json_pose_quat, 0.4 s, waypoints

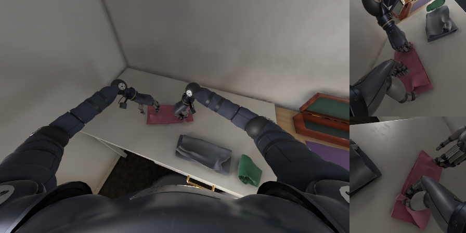R 507 -55 825, -1 -34 -94, 0 94 -34, 2, tips 15 35 126, 20 52 126, 4 52 126, -12 47 122, -28 49 109. L 527 150 860, -6 -4 -100, -16 99 -3, 58, tips 15 -10 124, 21 -83 125, 4 -83 125, -13 -84 121, -28 -86 109. Base. Head 0 57. Camera 120 0 1437, 54 0 -84, 0 -100 0
{"right": {"position": [0.507, -0.055, 0.825], "rotation": [0.004, 0.000, -0.985, 0.174], "gripper": 0.002, "thumb": [0.015, 0.035, 0.126], "index": [0.020, 0.052, 0.126], "middle": [0.004, 0.052, 0.126], "ring": [-0.012, 0.047, 0.122], "little": [-0.028, 0.049, 0.109]}, "left": {"position": [0.527, 0.150, 0.860], "rotation": [0.033, 0.079, -0.996, 0.015], "gripper": 0.058, "thumb": [0.015, -0.010, 0.124], "index": [0.021, -0.083, 0.125], "middle": [0.004, -0.083, 0.125], "ring": [-0.013, -0.084, 0.121], "little": [-0.028, -0.086, 0.109]}, "base": [0.000, 0.000, 0.000], "head": [-0.001, 0.994]}

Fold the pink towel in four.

{"right": {"position": [0.506, -0.055, 0.823], "rotation": [0.005, 0.001, -0.985, 0.173], "gripper": 0.000, "thumb": [0.017, 0.060, 0.117], "index": [0.020, 0.040, 0.121], "middle": [0.004, 0.046, 0.123], "little": [-0.028, 0.050, 0.109]}, "left": {"position": [0.539, 0.136, 0.825], "rotation": [0.000, 0.041, -0.999, 0.011], "gripper": 0.059, "index": [0.021, -0.082, 0.126], "middle": [0.004, -0.084, 0.126], "ring": [-0.012, -0.084, 0.121]}}
